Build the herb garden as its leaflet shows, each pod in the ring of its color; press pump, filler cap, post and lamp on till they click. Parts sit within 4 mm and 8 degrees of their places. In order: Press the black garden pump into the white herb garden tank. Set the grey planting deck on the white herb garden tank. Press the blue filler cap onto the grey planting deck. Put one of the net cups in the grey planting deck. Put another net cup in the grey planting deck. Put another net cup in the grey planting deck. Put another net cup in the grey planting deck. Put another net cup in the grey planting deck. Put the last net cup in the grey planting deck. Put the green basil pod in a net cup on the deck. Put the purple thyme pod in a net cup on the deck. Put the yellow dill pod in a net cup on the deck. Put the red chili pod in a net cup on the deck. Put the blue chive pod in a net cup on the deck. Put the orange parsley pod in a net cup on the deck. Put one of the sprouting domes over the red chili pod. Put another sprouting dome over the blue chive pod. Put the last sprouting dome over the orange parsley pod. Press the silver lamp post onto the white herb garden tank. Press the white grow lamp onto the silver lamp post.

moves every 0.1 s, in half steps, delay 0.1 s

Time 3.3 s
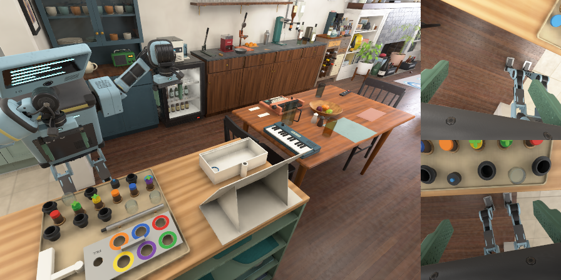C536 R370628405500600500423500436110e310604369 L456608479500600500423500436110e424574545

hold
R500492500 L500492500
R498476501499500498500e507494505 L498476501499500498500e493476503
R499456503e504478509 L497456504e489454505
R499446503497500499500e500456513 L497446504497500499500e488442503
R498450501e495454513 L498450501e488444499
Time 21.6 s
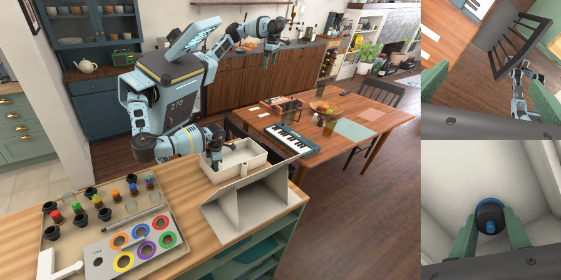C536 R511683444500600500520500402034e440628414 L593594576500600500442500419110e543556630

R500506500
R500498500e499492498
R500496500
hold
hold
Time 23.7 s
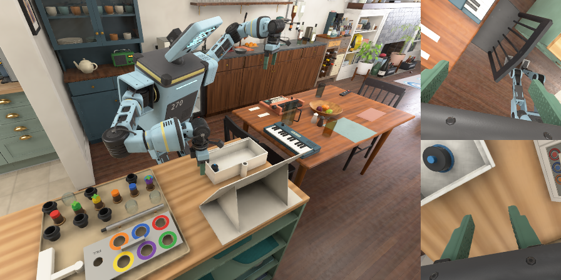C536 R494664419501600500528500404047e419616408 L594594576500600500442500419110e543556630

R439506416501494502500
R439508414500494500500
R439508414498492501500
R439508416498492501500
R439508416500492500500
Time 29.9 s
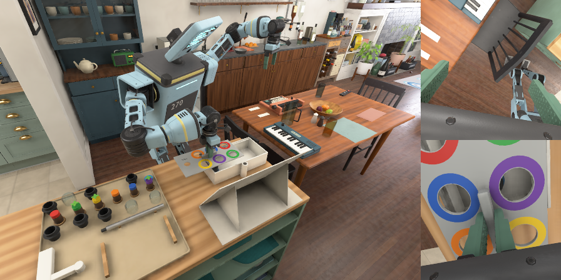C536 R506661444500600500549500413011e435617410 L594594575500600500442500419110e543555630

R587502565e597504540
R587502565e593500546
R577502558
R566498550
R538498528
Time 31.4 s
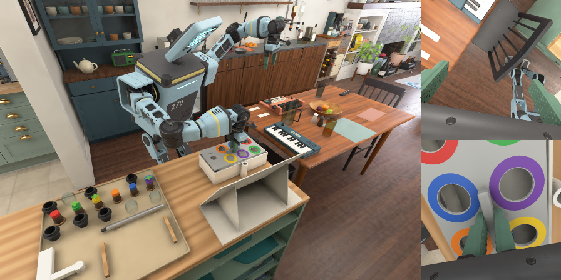C536 R534665458494600504550506414011e466618426 L594594576500600500442500419110e543556630

R512508497499502498500
R508506498496500495500
R503508501495500494500
R499510498495500494500
R497510499497500495500
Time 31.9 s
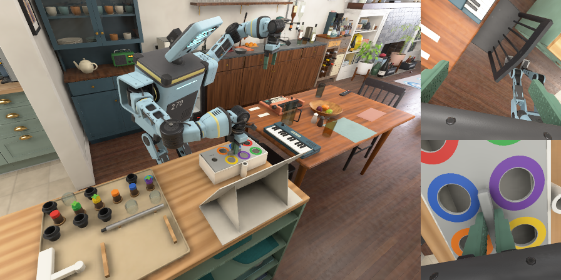C536 R536668457498600501550502413011e466619426 L593594576500600500442500419110e543556630

hold
R498502501
hold
hold
R500502500500500500540
hold
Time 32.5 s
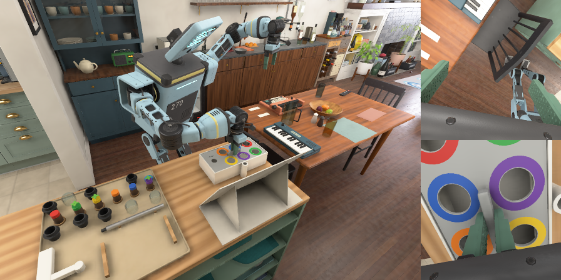C536 R535669457500600500550500413011e465620425 L594594576500600500442500419110e543556630

hold
hold
hold
hold
R500490500
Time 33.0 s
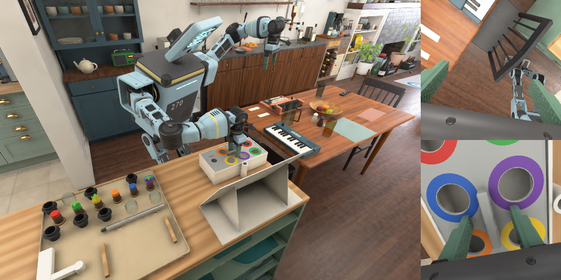C536 R535669457500600500550500413051e465620425 L594594576500600500442500419110e543556630

R500470500
R481458493500506500500
R449464482500518500500e458482467
R423476470500526500500e432488455
R407488463500526500500
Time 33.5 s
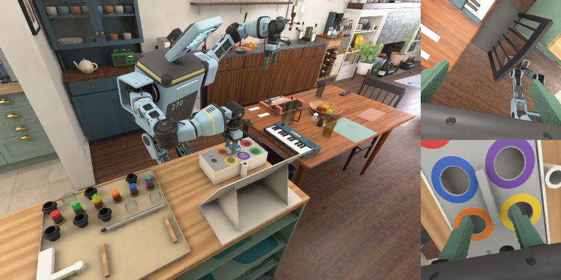C536 R528661455500600500542500409051e461617422 L594594576499600500442500419110e543556630

R399498462500526500500
R399504462501526502500
R402500463501526502500
R400500464501526502500
R400502464500526500500
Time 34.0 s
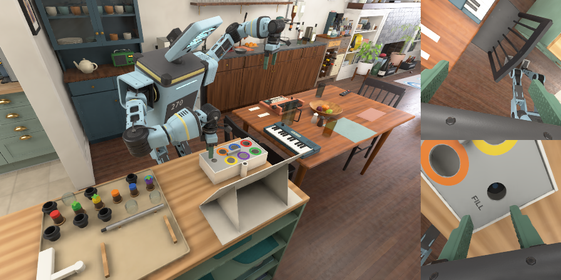C536 R502660445500600500519500402051e436617411 L594594576499600500442500419110e543556631

R399504462500526500500
R402504463501526502500
R402506463501526502500
R402506463500526500500
R399508462500526500500
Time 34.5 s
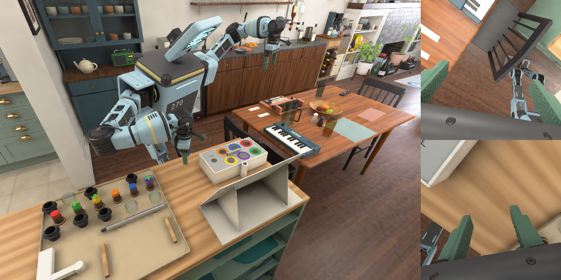C536 R475662434500600500494500400051e405615408 L594594575500600500442500419110e543556631

R399508462500526500500
R400508464501526502500
R401508466501526502500
R402508467500524500500
R409506482500522500500e411468563
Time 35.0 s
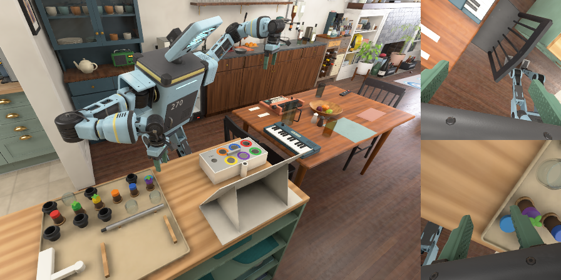C536 R448664425500600500470500405051e373607418 L594594575500600500442500419110e543556631

R419506502500520500500
R443504512500516500500
R473500509
hold
hold
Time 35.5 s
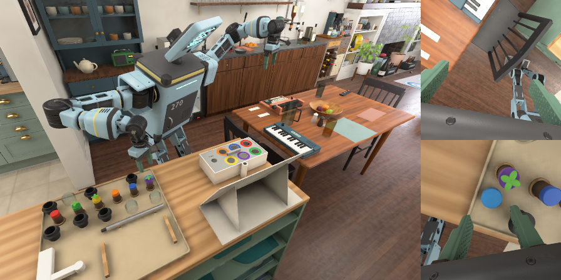C536 R432665425501600500457500410051e356600432 L593594576500600500442500419110e543556630

hold
hold
R499524498
R499548498
R499558498
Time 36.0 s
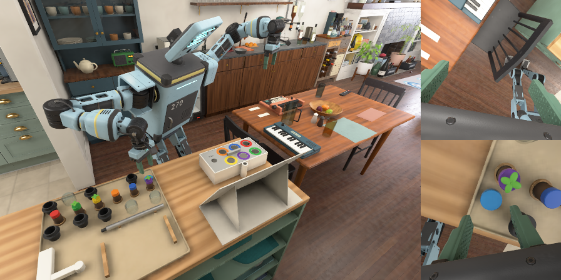C536 R433668425500600500457500410051e356600432 L594594576500600500442500419110e543556630

R499558498
R500558500
R500552500
R500530500
R500510500
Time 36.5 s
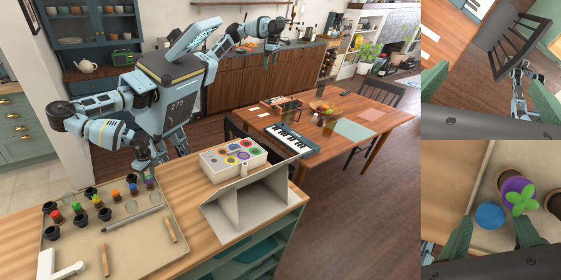C536 R432683424500600500457500410051e359602429 L594594575500600500442500419110e543556630

hold
hold
R500500500500500500460
R500500500500500500460
R500500500500500500460
R500500500500500500490
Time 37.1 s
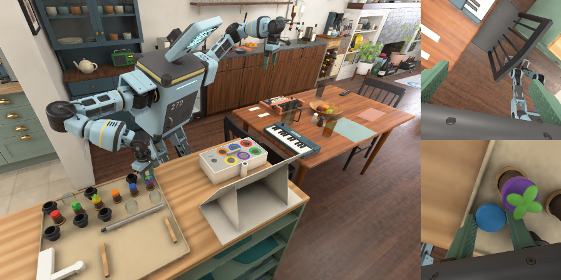C536 R432684424501600500457500410039e360602428 L594594575500600500442500419110e543556630

R500494500500500500490
R500464500500500500490
R502432499
R506408499e486498513
R516402497e498508501
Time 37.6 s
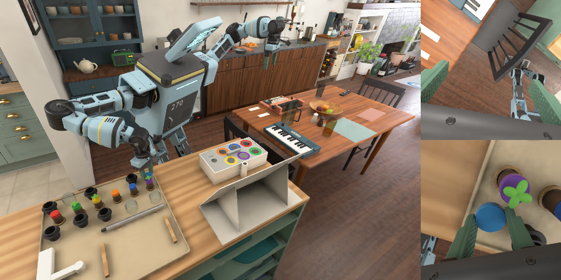C536 R433676424501600500457500410038e358600430 L594594575500600500442500419110e543556630

R550430494
R584466495501502502500
R606486509501504502500
R610490525500504500500
R607492533499504498500
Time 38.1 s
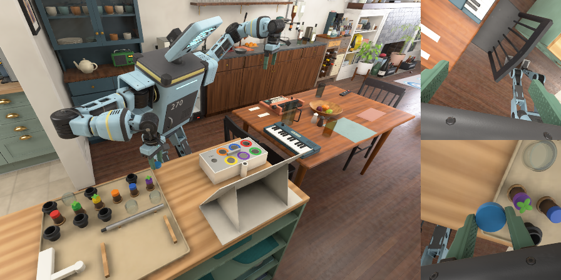C536 R449660424500600500456500410038e371606419 L594594575500600500442500419110e543556630

R605492534499504498500
R608492535500504500500
R610492534e628516476
R607494533500502500500
R607494533499504498500
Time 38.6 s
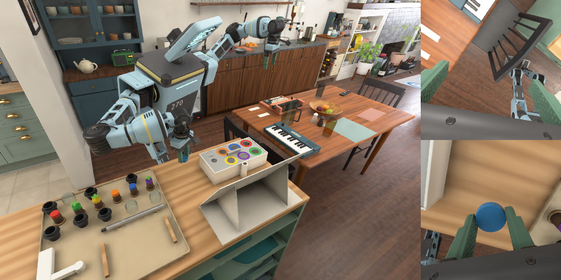C536 R478658433500600500453500412038e405614408 L594594575500600500442500419110e543556630

R605496534
R602500533500502500500
R589512528500504500500
R569522520
R537516511
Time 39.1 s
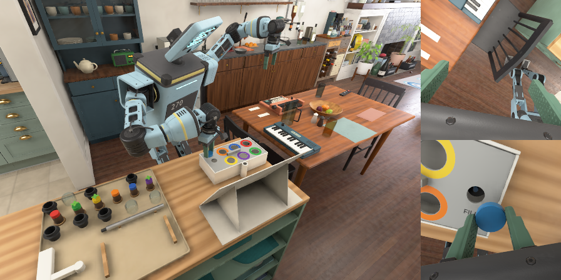C536 R505658442499600500450499413038e436617411 L594594576500600500442500419110e543556630

R511506504
hold
hold
R497510499
R497520499
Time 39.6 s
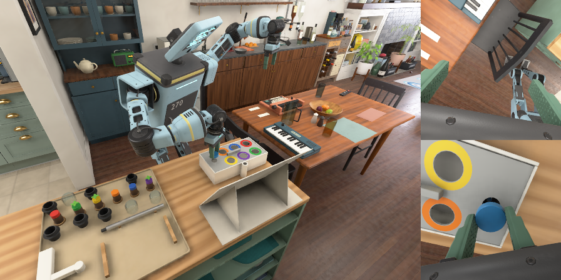C536 R510660443500600500450500414038e441618412 L593594575500600500442500419110e543556630

R497524499
R498524501
R500524500
R500524500e496504500
R500524500
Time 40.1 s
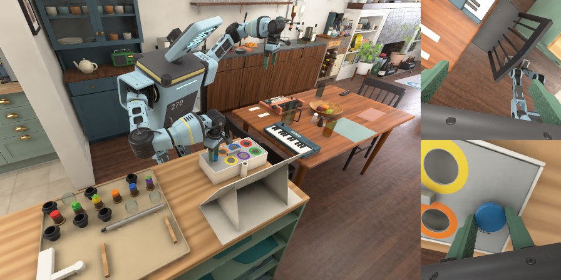C536 R510666443500600500450500414038e440621412 L594594575500600500442500419110e543556630

R500522500
R497522499
hold
R497522499501500502500
hold
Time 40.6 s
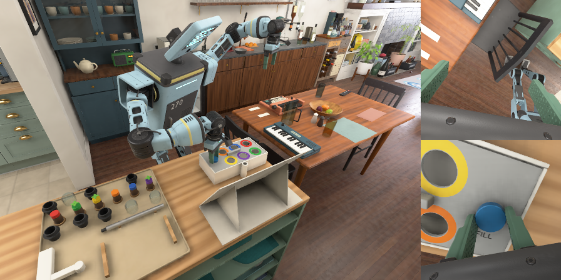C536 R510668443501600500450500414038e439621412 L593594576500600500442500419110e543555630

R497520499
R498508501
R498498501
R498494501
hold
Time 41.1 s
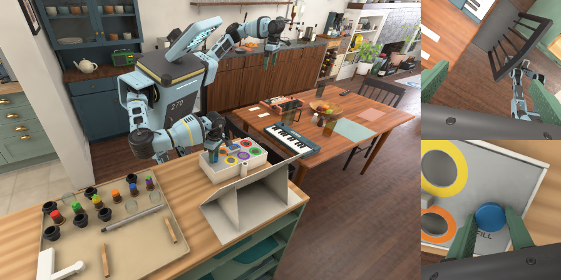C536 R510668443500600500450500414038e439621412 L594594575499600500442500419110e543556630

hold
hold
R498500501500500500515
R498504501
hold
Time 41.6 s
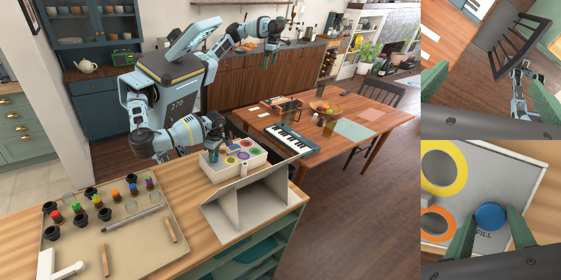C536 R510668443500600499450499414049e439621412 L594594575500600500442500419110e543556630

R500498500
R502482499
R495466498
R463464489500504500500
R427472478500510500500
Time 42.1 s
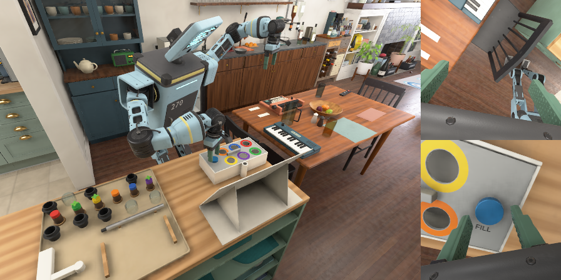C536 R509663443500600500450500414053e439620412 L594594576500600500442500419110e543556630

R406486470500512500500
R398498467500510500500
R396504468501510502500
R398506467501510502500e385480500
R398506467500510500500
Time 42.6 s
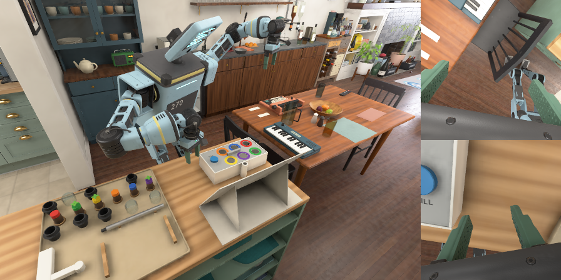C536 R482661435500600500441500419053e414617408 L594594575500600500442500419110e543556630

R396506468500510500500
R393504467501510502500
R396506468501510502500
R398506467500512500500
R398506467500512500500
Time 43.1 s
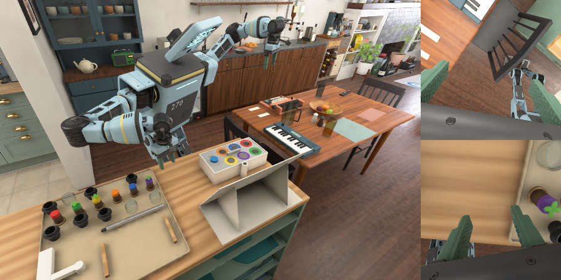C536 R454663426501600500433500425053e380610415 L594594575500600500442500419110e543556630

R396506468501510502500
R395506471501510502500
R395506480500510500500e415464586
R397508490500510500500
R416518505498510501500
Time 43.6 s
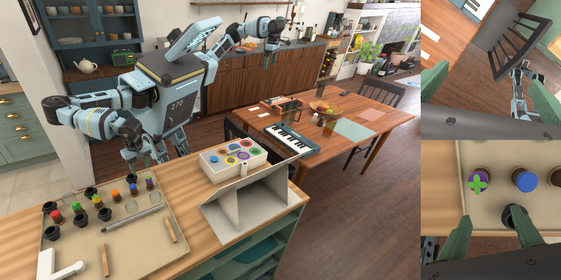C536 R426664419501600500426501432053e353598435 L594594575500600500442500419110e543556630

R439528516499508503500
R469520513
R490506503500502500500
hold
hold
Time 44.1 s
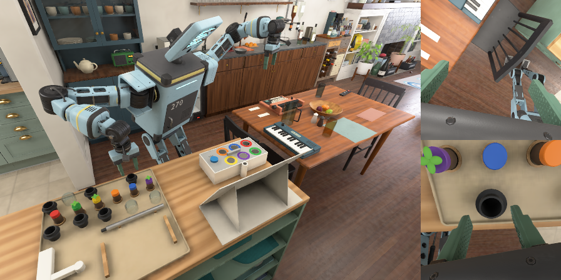C536 R414668421500600500423500436053e344593448 L594594576500600500442500419110e543556630

R499518498500500500503
R501536497
R501542497500500500496
R501538497e507510488
R500522500
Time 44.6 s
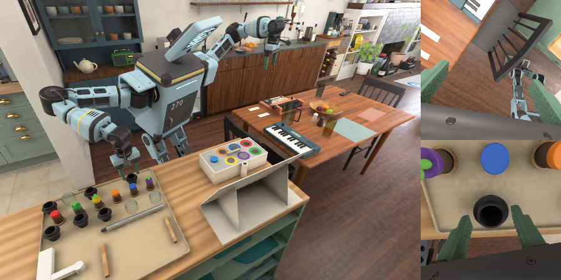C536 R414675420500600500423500436052e346594446 L594594575500600500442500419110e543556630

R500506500
hold
hold
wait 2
R500500500500500500460
R500500500500500500460
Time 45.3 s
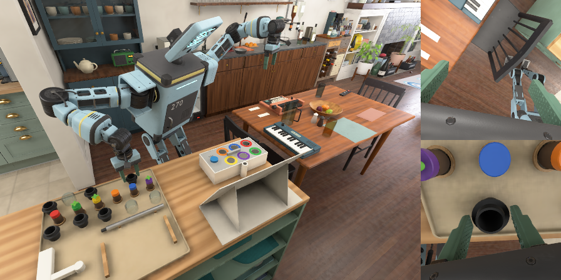C536 R415677420500600500423500436052e346595445 L594594575500600500442500419110e543556630

R500500500500500500460
R500500500500500500462
hold
hold
R500482500
R500448500
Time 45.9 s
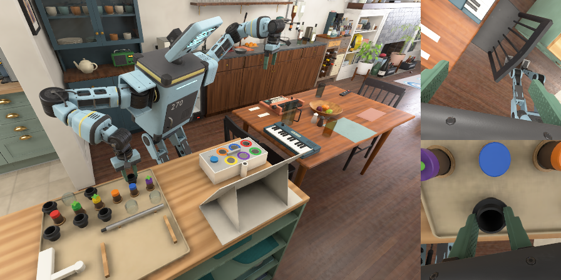C536 R415677420500600500423500436034e346595445 L594594575500600500442500419110e543556630

R506420499
R518406496e498508501
R545418492
R580448490503498501500
R603476501
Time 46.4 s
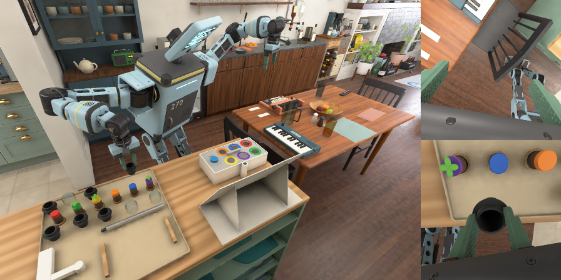C536 R419658419501600499423500436034e346595445 L593593576500600500442500419110e543555630

R611488518500498500500
R611492528
R608492535499498498500
R608494535
R607494533500498500500
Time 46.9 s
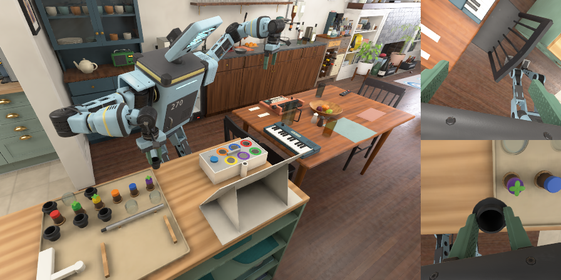C536 R448653424500600500424500435034e371605420 L593594576500600500442500419110e543555630

R608492535
R606492535500498500500e629524464
R607494537
R604494536501498497500
R606496535501498497500
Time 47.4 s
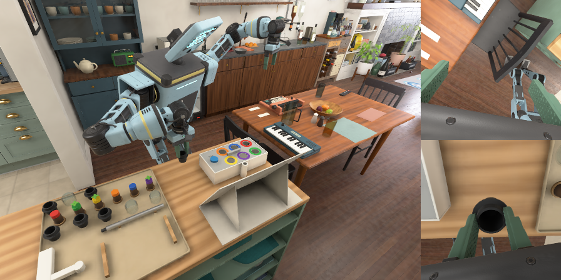C536 R477651433499600500425499434034e406614408 L594594575500600500442500419110e543556630

R606498535500498500500e614490507
R606498535500498500500e612480515
R608496535499498498500e606484522
R606500535e602478528
R606500535499498498500e596476534
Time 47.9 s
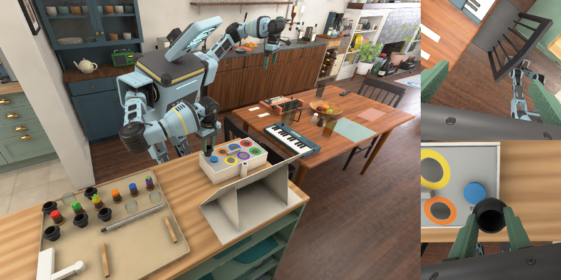C536 R506651443499600500426499432034e438613411 L594594576500600500442500419110e543556630

R606500535e596484542
R606500535501498497500
R607500533501496497500
R607500533
R608500535
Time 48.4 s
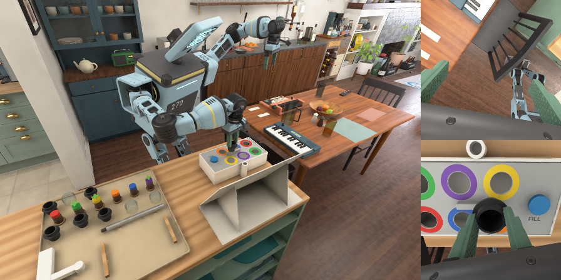C536 R534650453500600500428500431034e464609423 L594594575500600500442500419110e543556630

R605500534499498498500
R597508531
R581522525499498498500
R553524514
R521514503
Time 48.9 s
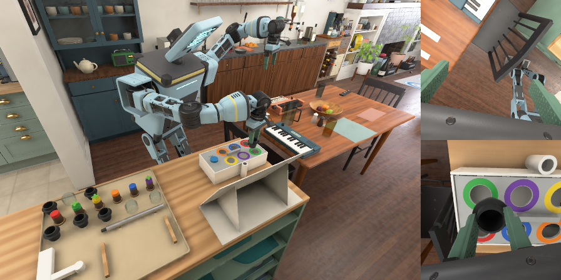C536 R561652462499600500429499430034e486607447 L594594576500600500442500419110e543556630

R504504498
hold
hold
R504520498
R503538496
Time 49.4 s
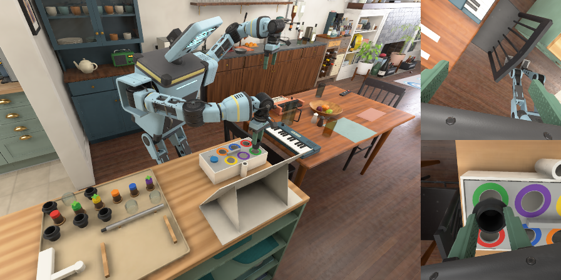C536 R564654463500600500429500430034e488607450 L593594575500600500442500419110e543556630

R501548497e499518498
R501544497
R500540500
R500532500
R500518500
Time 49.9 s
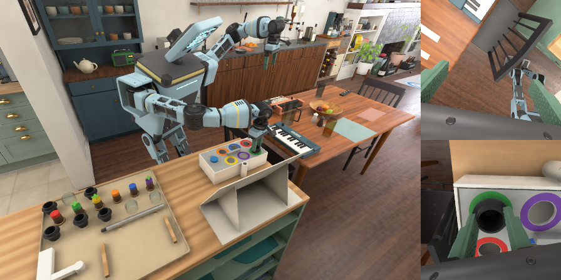C536 R564665462500600500429500430034e488612450 L594594575500600500442500419110e543556630

hold
hold
R500502500500500500517
hold
hold
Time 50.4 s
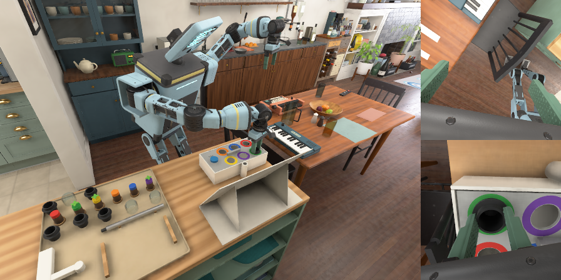C536 R564667462500600499429500430034e488613450 L594594576500600500442500419110e543556630

hold
R500490500
R500476500
R482466491
R451468472
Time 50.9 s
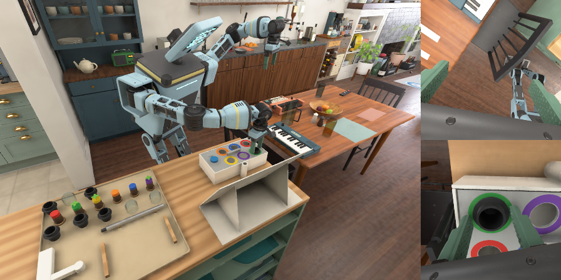C536 R564665462500600499429500430051e488612450 L594594575500600500442500419110e543556630

R424478457
R409490449503502501500e422502407
R403498447501502502500
R403500447501502502500
R404502449501502502500
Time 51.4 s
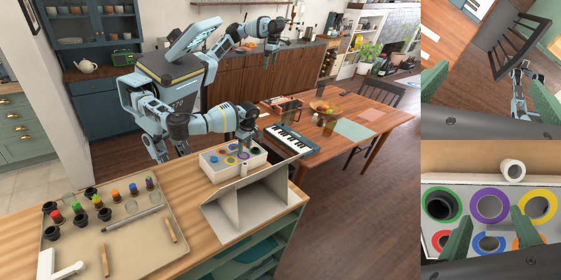C536 R544660451501600499428500430051e471612429 L593594575500600500442500419110e543556630

R404500449
R406500448e406498448
R403502447501502502500
R403502447
R403500447500502500500
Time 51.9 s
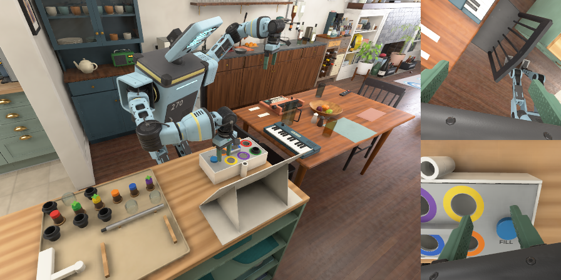C536 R519660437500600500427500431051e445613413 L594594575500600500442500419110e543556630

R404500449
R405502446501502502500
R405502446
R404504449e394488498
R406504448500502500500e396486506
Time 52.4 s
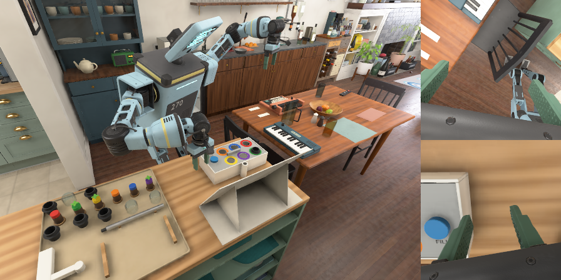C536 R493661423500600500426500432051e417614407 L594594576500600500442500419110e543556630

R406506448e397488512
R406506448
R404506449499502503500
R406504448
R406506448
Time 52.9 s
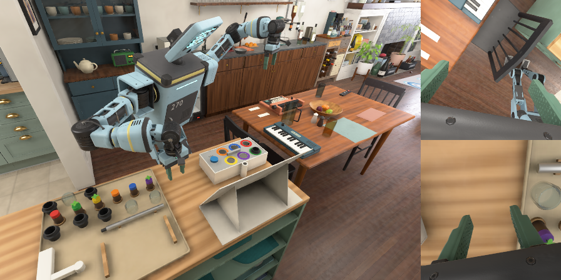C536 R467662408500600500425500433051e389610411 L594594575500600500442500419110e543556630

R406506448500502500500
R404506449
R406504448
R406504448500502500500
R403506447
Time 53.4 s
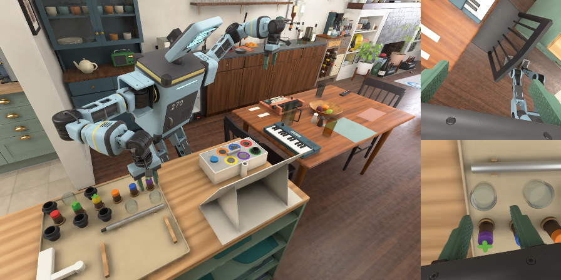C536 R441664394500600500425500434051e368606421 L594594576500600500442500419110e543556630

R403506447
R404506449e466496530
R407506449500502500500
R411504450
R419504457499502503500
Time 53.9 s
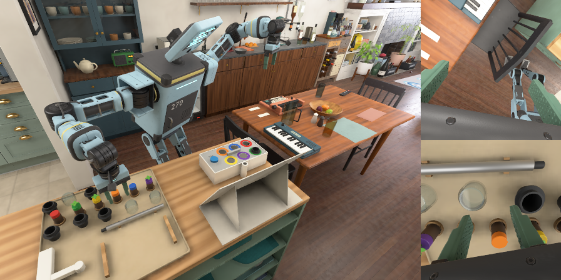C536 R415665380501600500424501435051e357603431 L594594576500600500442500419110e543556630

R443504470
R476502487
hold
hold
hold
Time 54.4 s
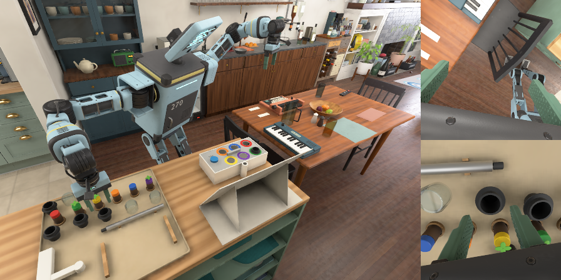C536 R403666373500600500423500436051e354602433 L594594576500600500442500419110e543556630

R503522496
R504544494
R503552496
R500548500
R498530501
